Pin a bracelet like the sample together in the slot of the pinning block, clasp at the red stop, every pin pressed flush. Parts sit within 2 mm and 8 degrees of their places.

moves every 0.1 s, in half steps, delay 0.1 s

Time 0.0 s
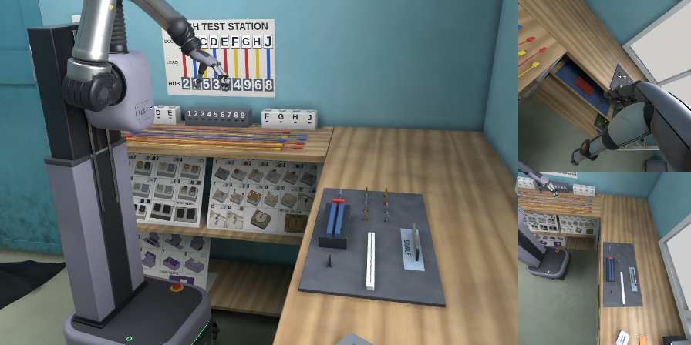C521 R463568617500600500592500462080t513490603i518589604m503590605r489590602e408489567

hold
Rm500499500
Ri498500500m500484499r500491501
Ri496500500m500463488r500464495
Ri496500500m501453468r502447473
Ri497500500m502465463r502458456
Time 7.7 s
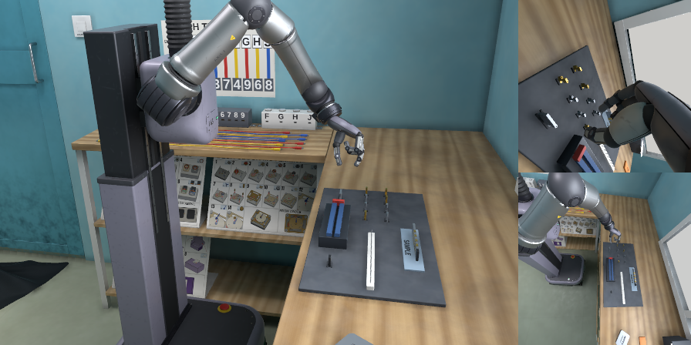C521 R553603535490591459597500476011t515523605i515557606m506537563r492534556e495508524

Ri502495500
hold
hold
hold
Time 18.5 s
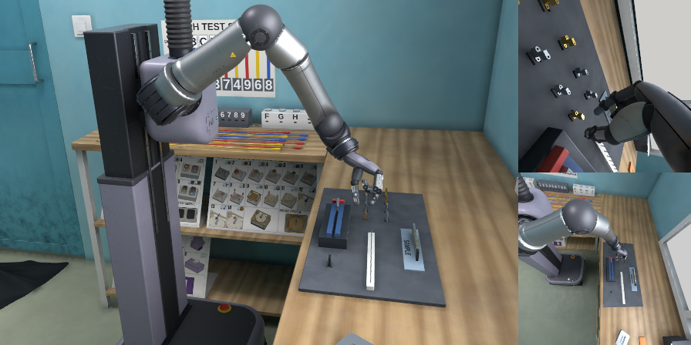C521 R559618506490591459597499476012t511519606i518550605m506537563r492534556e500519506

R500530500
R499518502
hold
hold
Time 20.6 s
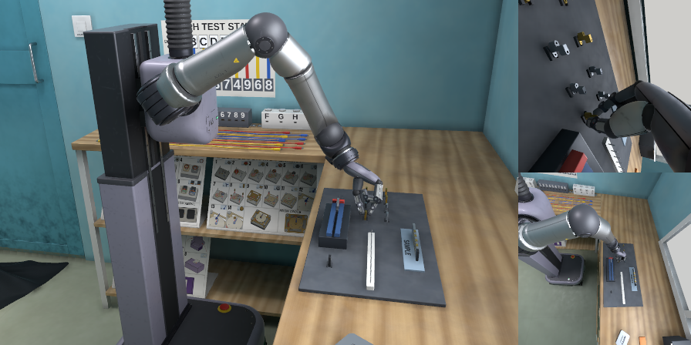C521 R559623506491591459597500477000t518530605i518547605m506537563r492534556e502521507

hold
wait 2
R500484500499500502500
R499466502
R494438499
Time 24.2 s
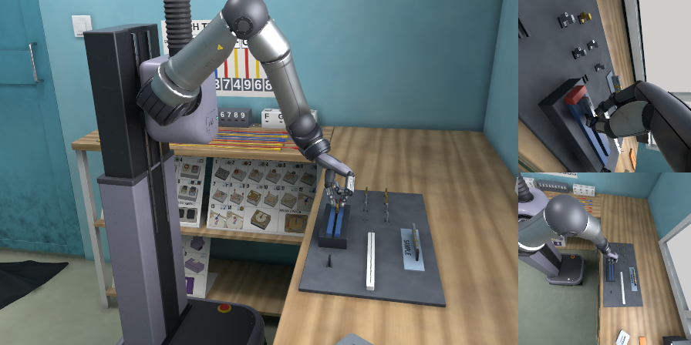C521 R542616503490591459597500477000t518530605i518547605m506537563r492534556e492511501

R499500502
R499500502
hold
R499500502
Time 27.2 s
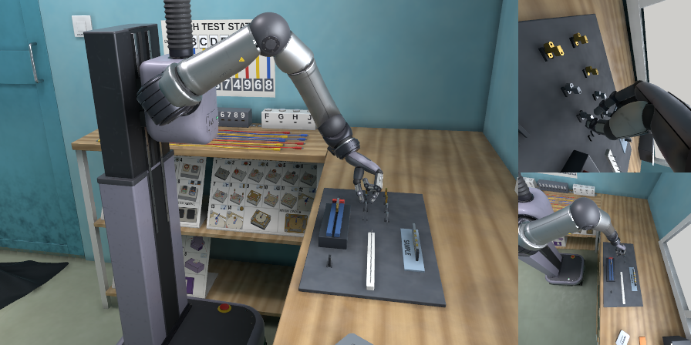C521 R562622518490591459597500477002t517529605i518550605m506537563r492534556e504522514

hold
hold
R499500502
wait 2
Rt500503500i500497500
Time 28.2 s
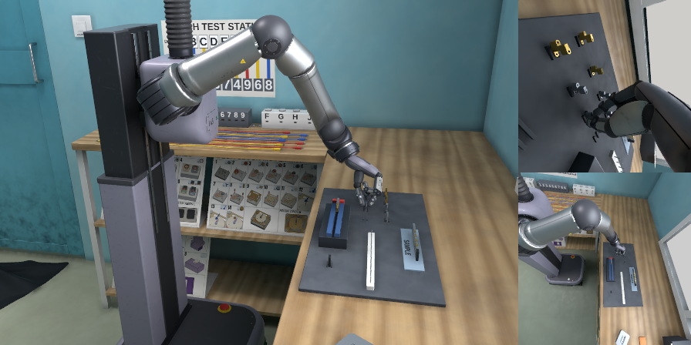C521 R562623518490591459597500477000t517531605i518547606m506537563r492534556e505523514

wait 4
R500484500
R500468500
R495442498
R486424492e462448478
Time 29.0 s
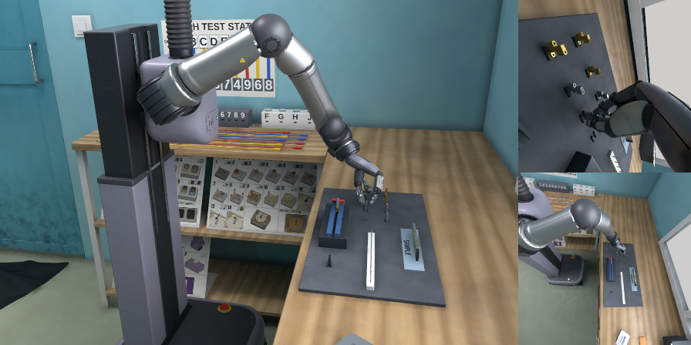C521 R562620518490591459597500477000t517531605i518547606m506537563r492534556e503520514

R461422469e447438463
R437436445e437438449
R421460429e435446444
R416480424
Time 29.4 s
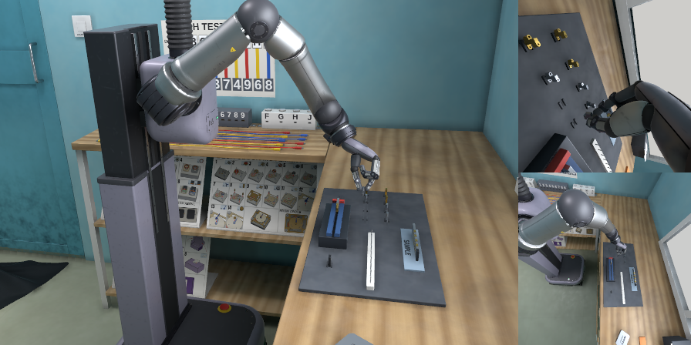C521 R556609512490591459597500477000t517531605i518547606m506537563r492534556e494511507

R421494431
R434502443
R450510460
R466514473
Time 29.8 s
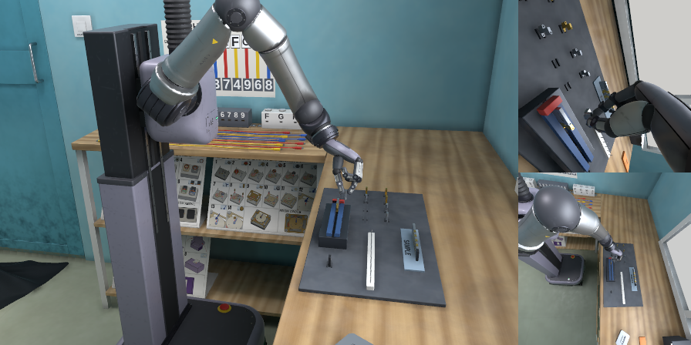C521 R544608501490591459597500477000t517531605i518547606m506537563r492534556e487507500

hold
R492506494
hold
hold
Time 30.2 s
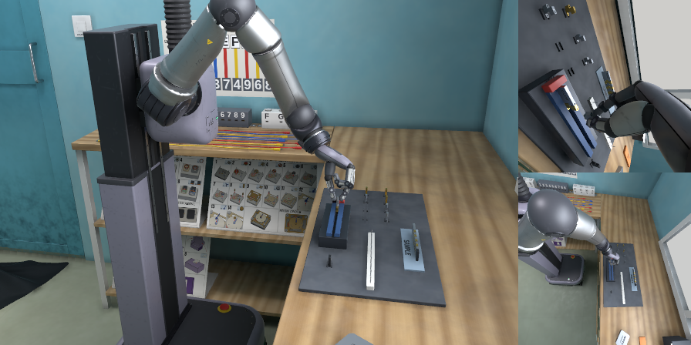C521 R541609498490591459597500477000t517531605i518547606m506537563r492534556e486507498

hold
R499506502
R499514502
R499520502
R499524502
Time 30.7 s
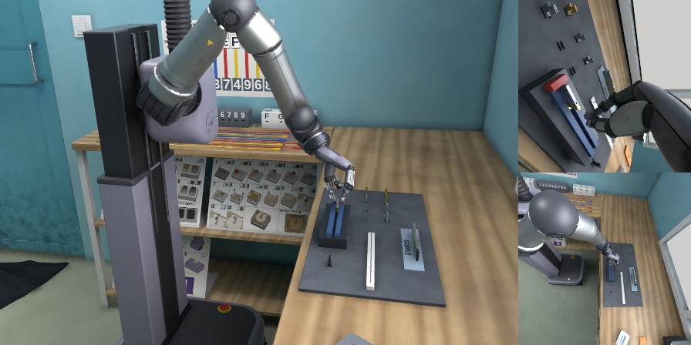C521 R541611498490591459597500477000t517531605i518547606m506537563r492534556e487508498

R499524502
R499522502
R499516502
R501510503
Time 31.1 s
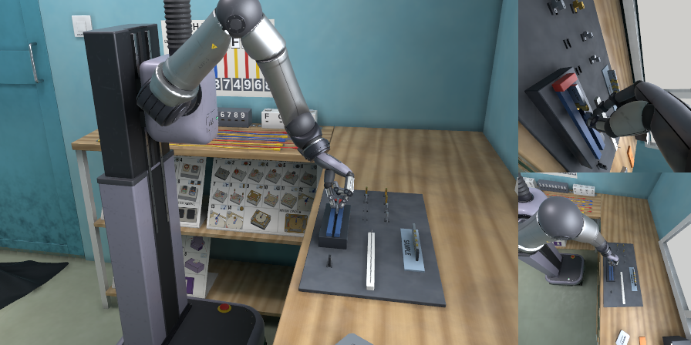C521 R540615498490591459597500477000t517531605i518547606m506537563r492534556e490511498

R500506504
R500502509
R501500512
R501500512
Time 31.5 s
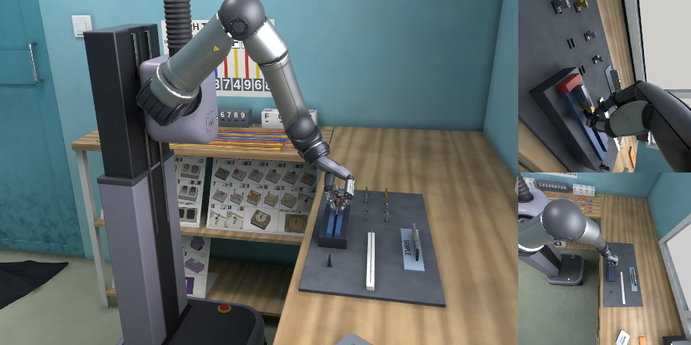C521 R541616499490591459597500477000t517531605i518547606m506537563r492534556e491511498

R501500512
R501498512
hold
R500498504
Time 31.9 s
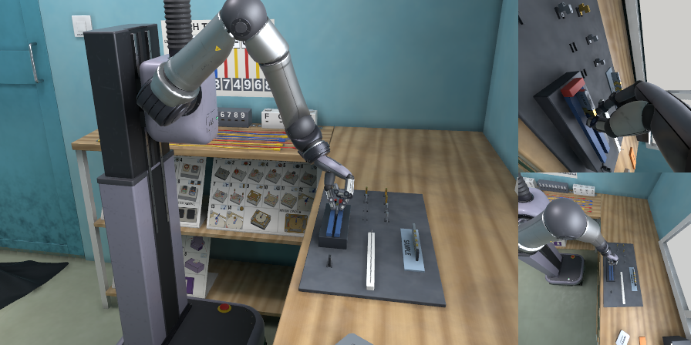C521 R541616501490591459597500477000t517531605i518547606m506537563r492534556e491512499

R501500503
hold
hold
R499500502
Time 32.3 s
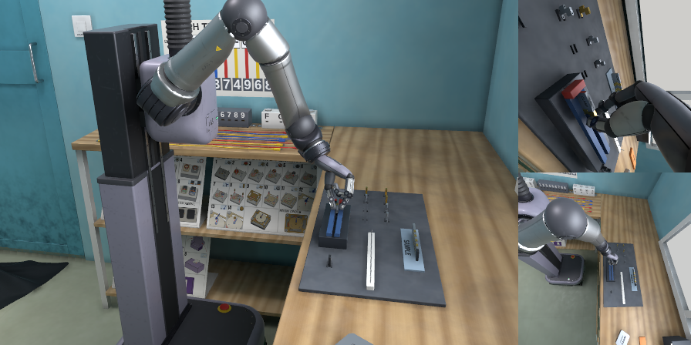C521 R541616501490591459597500477000t517531605i518547606m506537563r492534556e492512499

Rt500500499
hold
hold
hold
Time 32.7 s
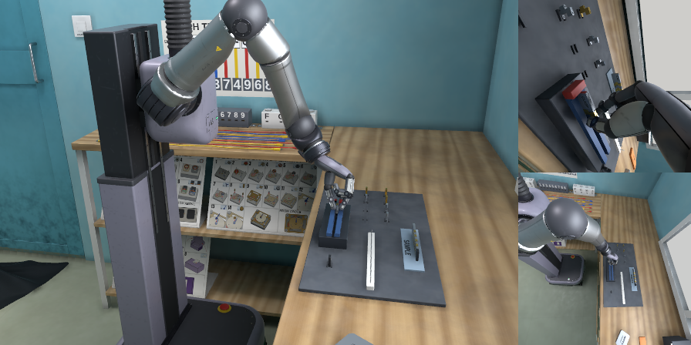C521 R541616501490591459597500477000t517531605i518547606m506537563r492534556e492512499

hold
Rt500497500i500503500
hold
Ri500502500
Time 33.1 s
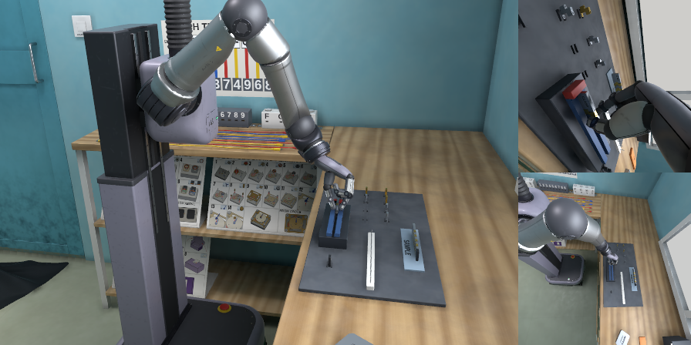C521 R541616501490591459597500477001t517529604i518549605m506537563r492534556e492512499

hold
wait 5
R499484502
R502470505
R515458525
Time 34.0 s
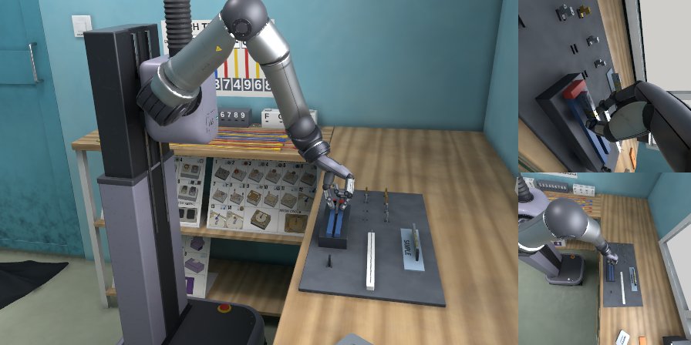C521 R541615501490591459597500477002t517528604i518550605m506537563r492534556e490511499

R530458549
R549468580
R564482602
R571492614e548528568
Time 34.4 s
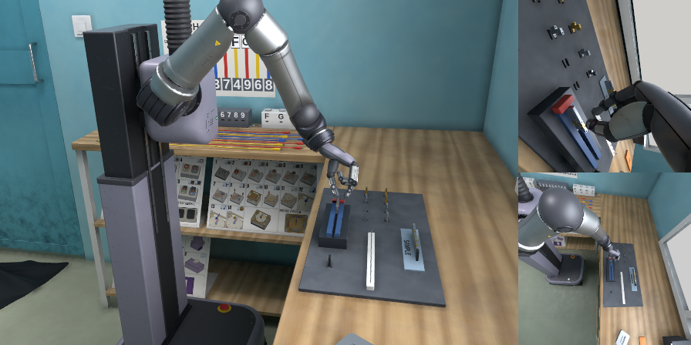C521 R547609509490591459597500477002t517528604i518550605m506537563r492534556e492509507

R573498619e550538569
R570500616e547542565
R565502609e543546566
R559512597e540548562
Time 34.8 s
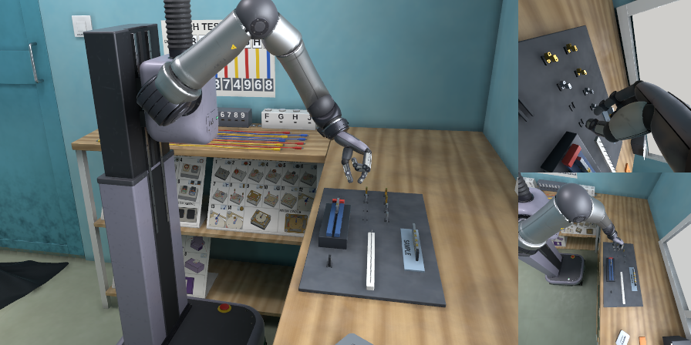C521 R558609527490590459597500477002t517528604i518550605m506537563r492534556e500515518

R550524584e538554557
R535540562
R524552539
R511554520
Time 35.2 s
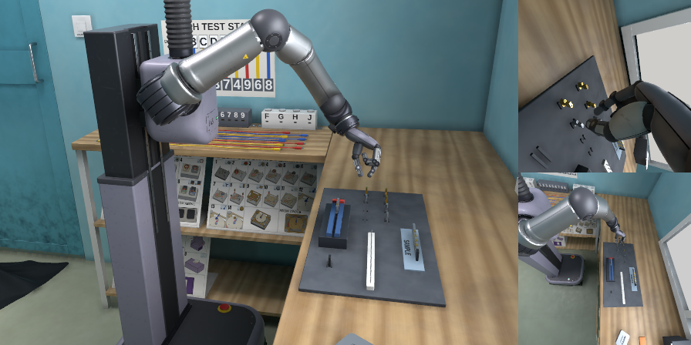C521 R566613539489591459597501477003t517528604i518550605m506537563r492534556e506524526

R505550509e520542505
R501538503e518536490
R499528502e514530484
hold
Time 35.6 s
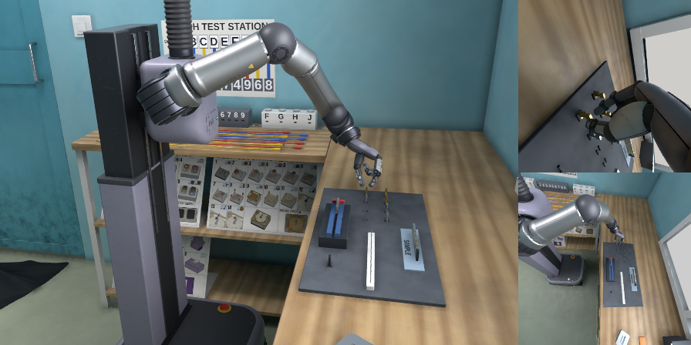C521 R567621541490591459597501477003t517528604i518550605m506537563r492534556e509530526

hold
hold
hold
R498500499t500503500i500497500
hold
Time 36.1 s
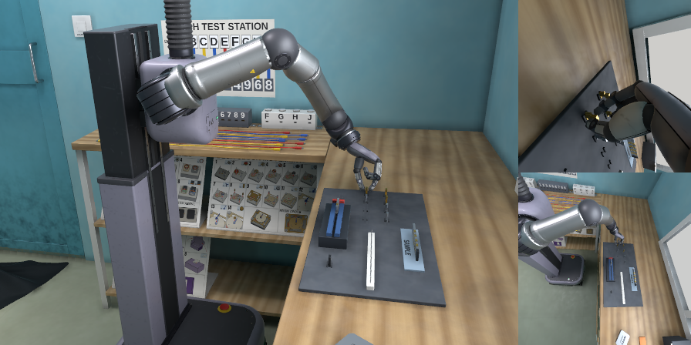C521 R567623541490591459597500477002t517528604i518550605m506537563r492534556e509531525

hold
hold
hold
hold
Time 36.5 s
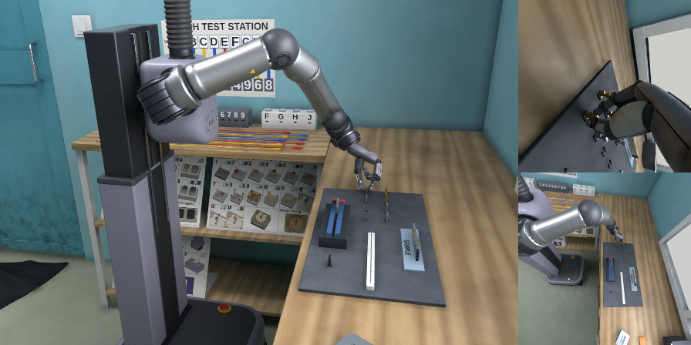C521 R567623541490591459597500477000t517531605i518547606m506537563r492534556e509531525

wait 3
R499484502
R498468499
R495440496
R489422486
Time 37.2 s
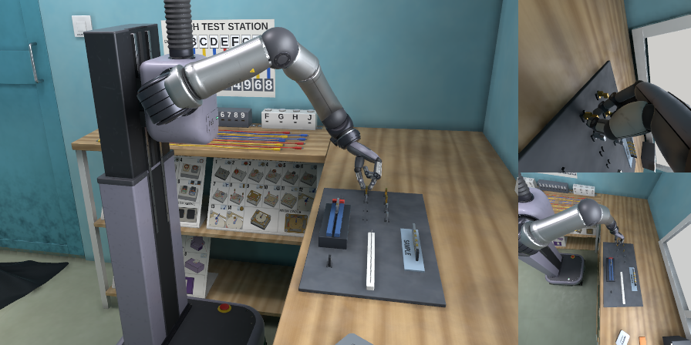C521 R567620541490591459597500477000t517531605i518547606m506537563r492534556e508528524

R471422458e464436453
R454436426e456432434
R439460402e450438422
R432478390e447446419
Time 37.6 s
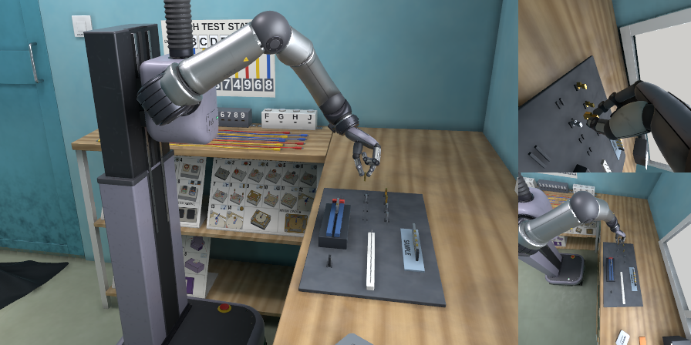C521 R563609533490591459597500477000t517531605i518547606m506537563r492534556e501517516

R427492385e447456419
R425496385e444464420
R429500386e443470423
R433500392e441478427
